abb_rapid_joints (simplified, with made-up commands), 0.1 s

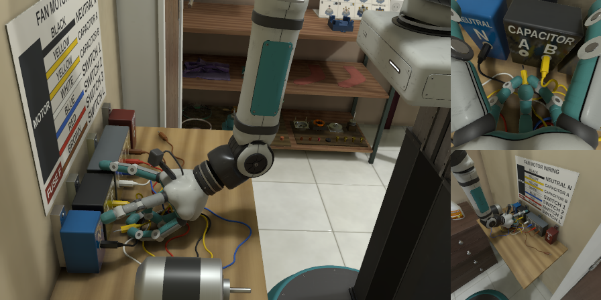R joints -32 65 109 21 -51 139, 619 262 17, 81 17 -56, -29 -71 -64, 84, tips 0 -119 127, 112 -36 129, 7 7 145, 12 -17 93, -13 -5 145. Torso joints 863. Base. Camera 492 847 556, -4 -85 -53, -100 1 7
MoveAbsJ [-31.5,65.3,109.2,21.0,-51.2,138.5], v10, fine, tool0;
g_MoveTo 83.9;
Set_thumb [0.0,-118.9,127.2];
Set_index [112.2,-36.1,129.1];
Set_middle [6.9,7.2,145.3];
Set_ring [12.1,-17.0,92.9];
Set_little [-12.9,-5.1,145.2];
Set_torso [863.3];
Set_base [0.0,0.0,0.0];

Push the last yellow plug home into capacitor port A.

MoveAbsJ [-34.8,64.4,109.7,29.9,-51.2,135.5], v400, fine, tool0;
g_MoveTo 68.9;
Set_thumb [0.0,-118.9,127.1];
Set_index [112.2,-36.0,129.2];
Set_middle [0.1,2.5,140.8];
Set_ring [12.0,-16.9,93.0];
Set_little [-4.8,0.3,140.3];
Set_base [-0.1,0.0,0.0];
